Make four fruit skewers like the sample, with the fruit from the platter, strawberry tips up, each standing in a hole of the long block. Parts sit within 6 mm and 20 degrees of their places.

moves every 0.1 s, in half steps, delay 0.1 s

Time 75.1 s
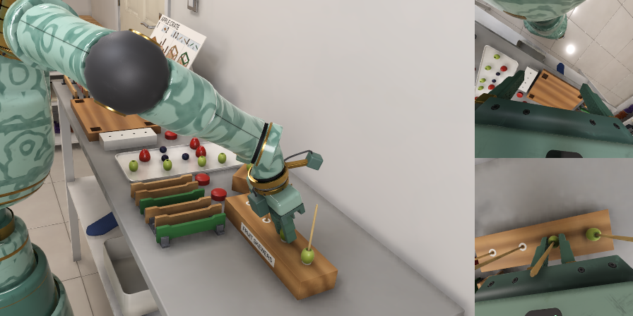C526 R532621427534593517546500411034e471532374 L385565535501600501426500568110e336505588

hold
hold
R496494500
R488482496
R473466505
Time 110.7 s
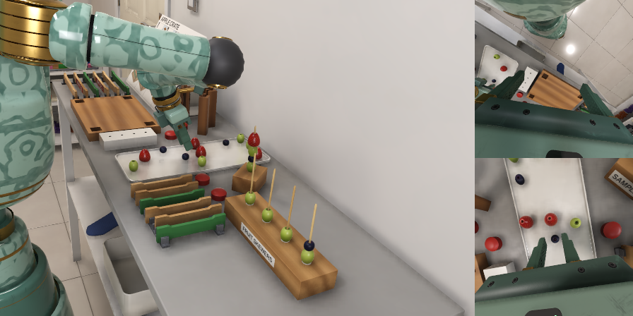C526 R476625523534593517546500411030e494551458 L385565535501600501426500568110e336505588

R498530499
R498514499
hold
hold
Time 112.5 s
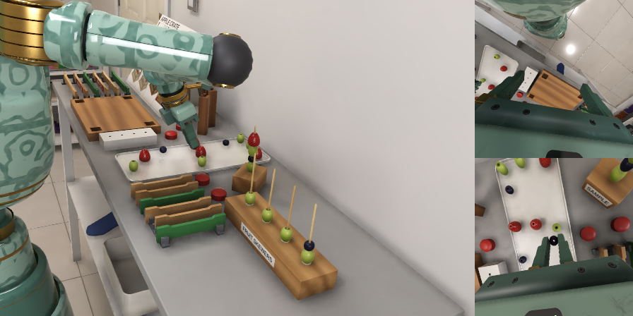C526 R483614510533593518546500411017e499541437 L385565535501600501426500568110e336505588

R544454412
R546456411
R547458410
R547462410498500499500
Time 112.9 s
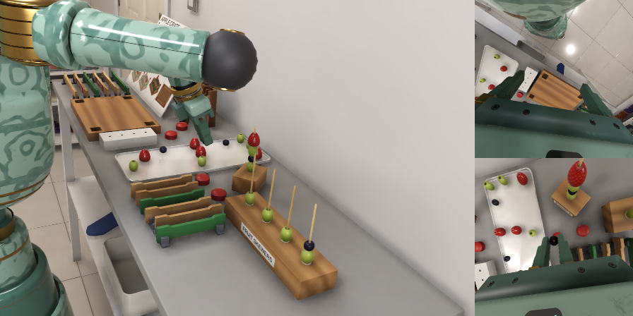C526 R492604492533593518546501411017e496537412 L385565535501600500426500568110e336505588

R547464410
R547466410
R548466408
R548468408498502499500
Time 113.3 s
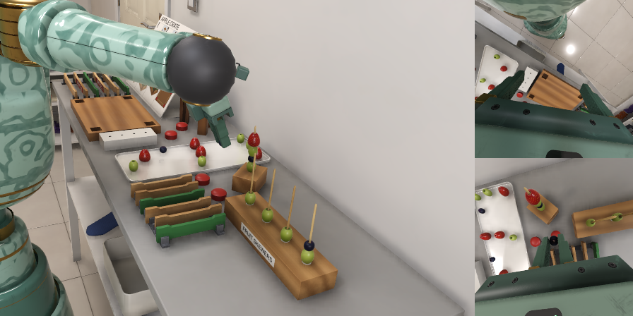C526 R502596473533593518547501412017e485536389 L385565535501600500426500568110e336505588

R546472407
R546474407e431510428
R547476405498500499500e435516438
R549480406e438518449
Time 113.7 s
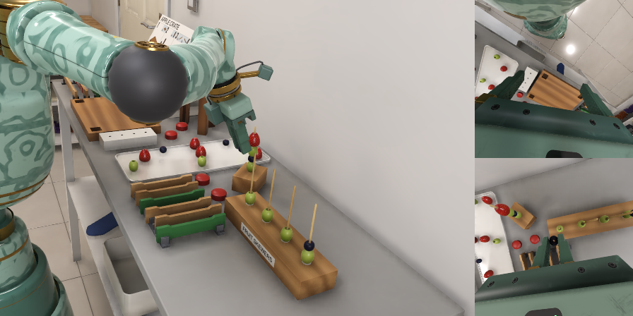C526 R512591453533593518546501411017e470537373 L384565535501600500426500568110e336505588

R548484408e444512461
R544490412e453512470
R536494428e465510480
R526498448
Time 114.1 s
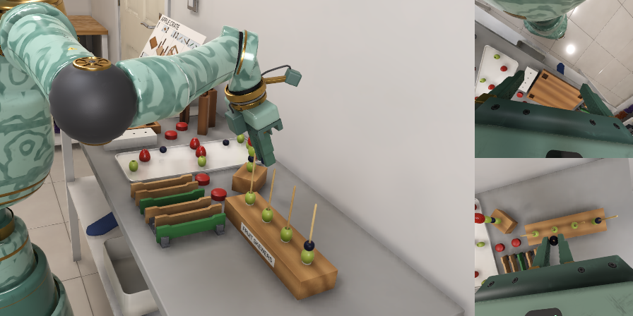C526 R521588435533593518546501411017e460540366 L385565535501600501426500568110e336505588

R515500470
R508500484
R504500493
hold
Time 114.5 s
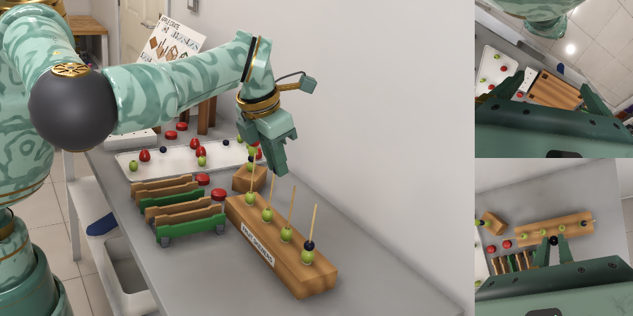C526 R525588429533593518546501411017e458540365 L385565535501600501426500568110e336505588

R501502498
hold
R498502499
R497502501
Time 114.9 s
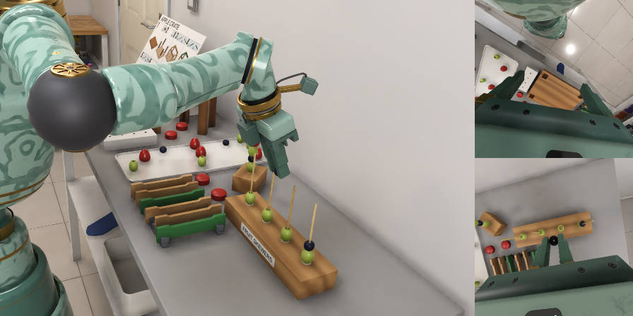C526 R525588428533593518546500411017e458540365 L385565535501600501426500568110e336505588

hold
hold
hold
R513500497
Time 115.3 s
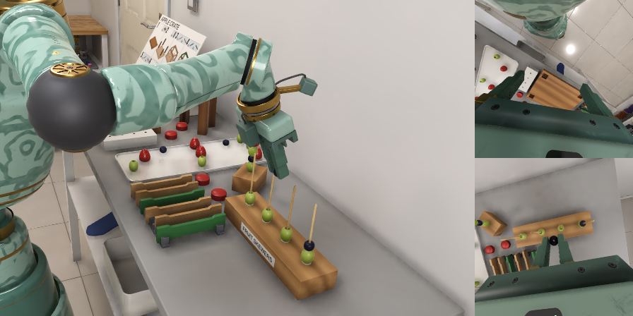C526 R525589429533593517546500411017e458540365 L385565535501600501426500568110e336505588

R524502492
R531504491
R529506492
R521506495
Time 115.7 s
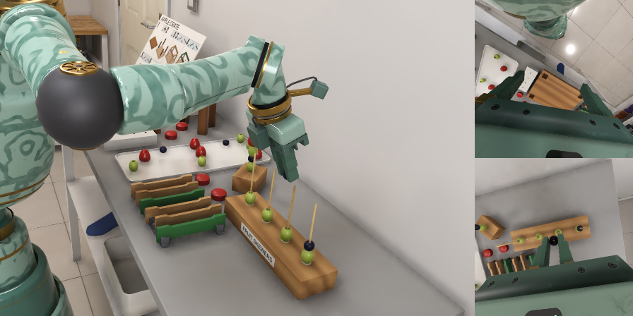C526 R530590427533593518546500411017e461540367 L385565535501600501426500568110e336505588

R513508497
R506510496
R501514498
R498518499e500506500
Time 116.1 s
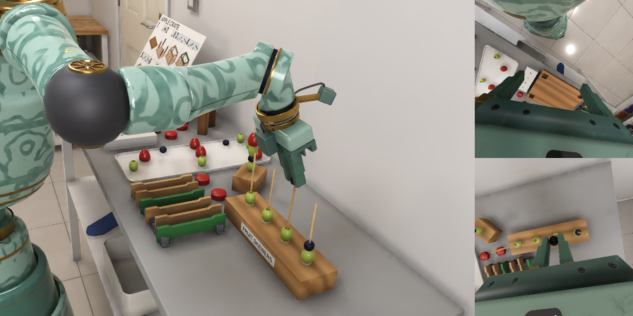C526 R532593427533593518546500411017e461540367 L385565535501600501426500568110e336505588

R498522499e501506498
R500528500e502508501
R499536502
R499550502
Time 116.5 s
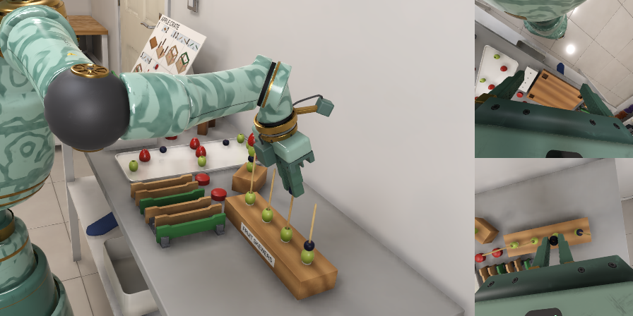C526 R532598427533593517546500411017e462541367 L385565535501600501426500568110e336505588

R497560501
R497564501
R497558501e510506507 Le502500501
R497540501e506506505
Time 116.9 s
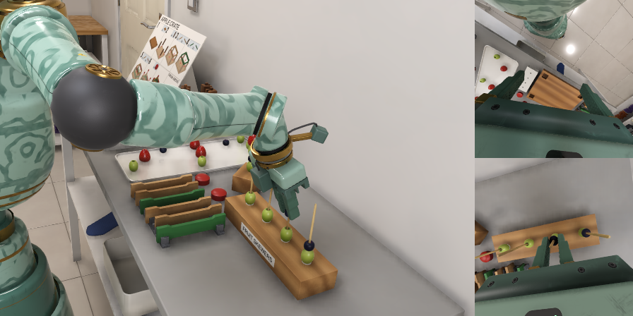C526 R532611427533593517546500411017e464542369 L385565535501600501426500567110e336505588

R499524502e506504505
R498512499
hold
hold
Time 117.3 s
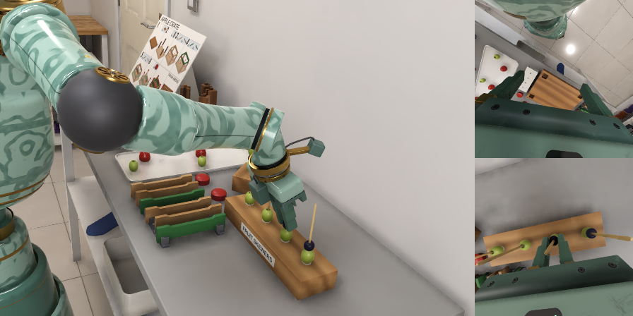C526 R532615427533593517546500411017e464542369 L385565535501600501426500568110e336505588

hold
R500498500500500500513
hold
hold
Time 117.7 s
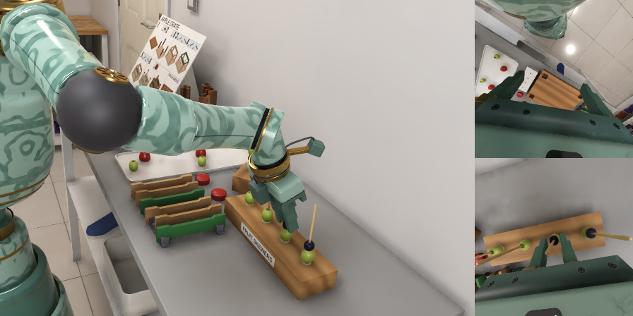C526 R532615427533593517546500411030e464542369 L385565535501600501426500568110e336505588

hold
R494492499
R487480496
R470460496500496500500
R453438501500490500500
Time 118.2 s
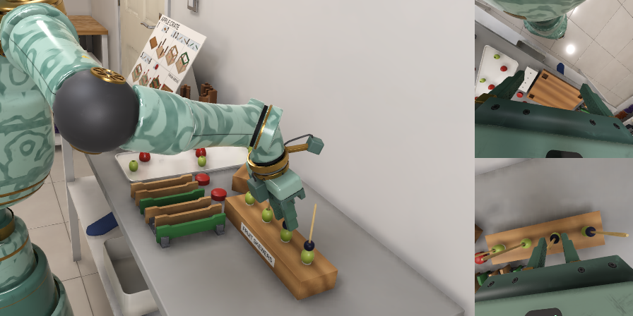C526 R530612427533593518546500411030e461542367 L385565535500600501426500568110e336505588

R441426520500486500500e466498479
R438426548499482502500e487498491
R446436573499480502500e519492507
R455448594500478500500e546488520
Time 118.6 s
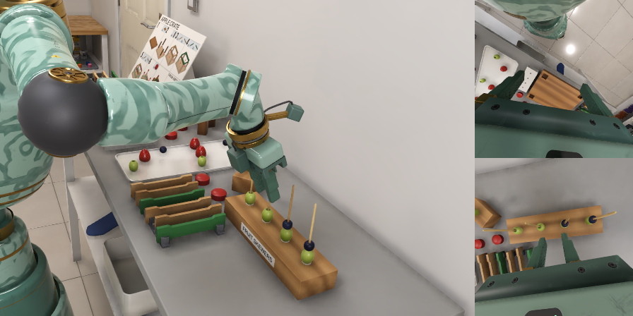C526 R518597433531593521556500417030e458541365 L384565535501600501426500568110e336505588

R461464606500476500500
R467474611500476500500
R472482614500474500500
R476488615502472501500
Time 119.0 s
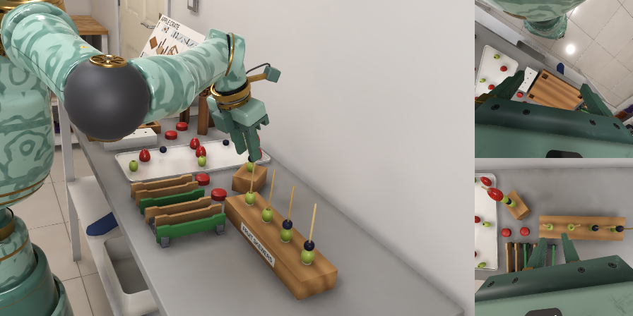C526 R510590455528593525569499428030e473537375 L385565535501600501426500568110e336505588

R480494617502472501500
R482500616502472501500
R482504616502472501500
R485508615502472501500
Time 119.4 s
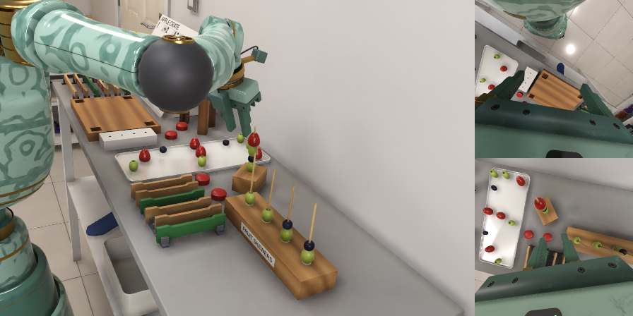C526 R506589480521593531582500443030e488534394 L385565535501600501426500568110e336505588

R488512615500472500500e550488601
R489516615500474500500e542490608
R490518614503474499500e532496607
R491522612503474499500
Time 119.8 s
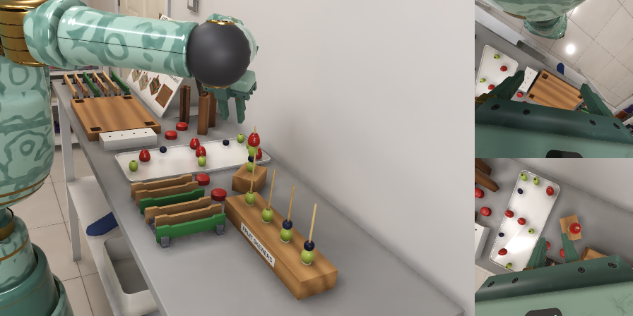C526 R503593507514593534593500463030e497532417 L385565535501600501426500568110e336505588

R494526611503474499500
R497534610500476500500
R498540608500476500500
R498544604503478499500
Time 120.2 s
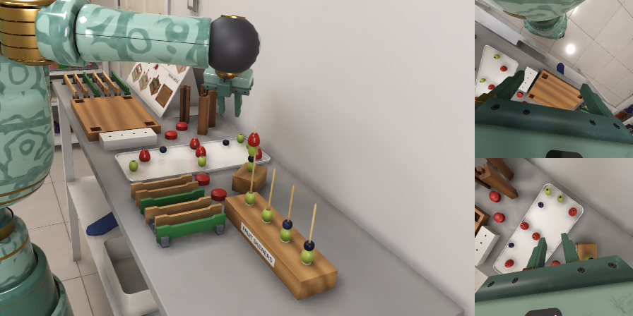C526 R502600531507593536598500480030e499536440 L385565535501600501426500568110e336505588

R498554597503480499500
R500564589503482499500
R502568568501486498500
R504560542501492498500
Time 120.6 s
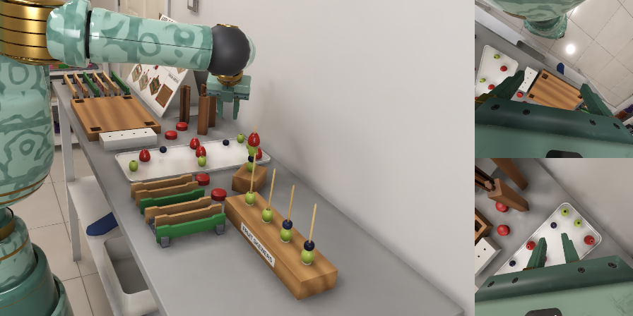C526 R501611548502593537600501493030e495545459 L385565535501600501426500568110e336505588

R504544520e488522528
R504526504
R505510498
R504504497501500498500
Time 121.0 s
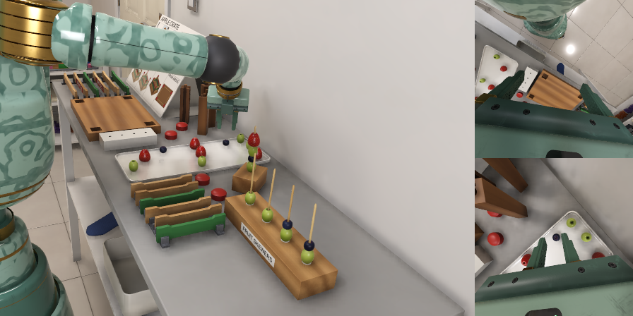C526 R502619552501593537600500495030e493548463 L385565535500600501426500568110e336505588

hold
hold
R500500500
hold
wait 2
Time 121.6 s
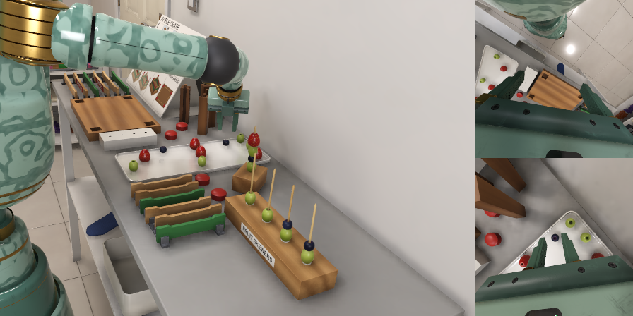C526 R502619552502593537600500495030e493549463 L385565535501600501426500568110e336505588

R500510500
R500522500
R498538499
R499546502
R500542500
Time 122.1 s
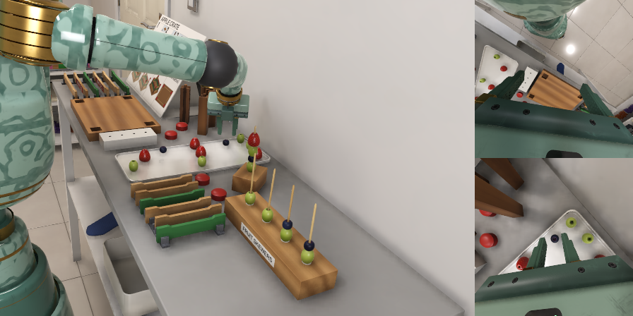C526 R502627552502593537600500495030e491553464 L385565535501600501426500568110e336505588

R500528500
R498514499
hold
hold
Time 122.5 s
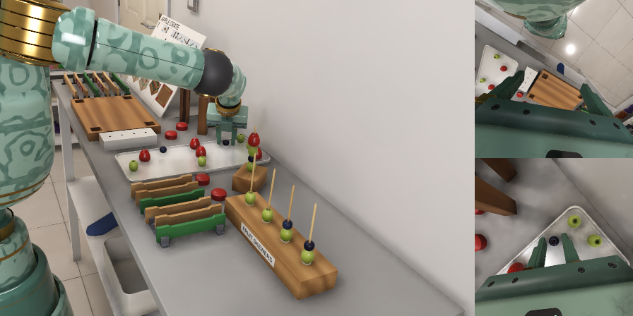C526 R502631552502593537600500495030e490555465 L385565535501600501426500568110e336505588

R500500500500500500485
hold
hold
hold
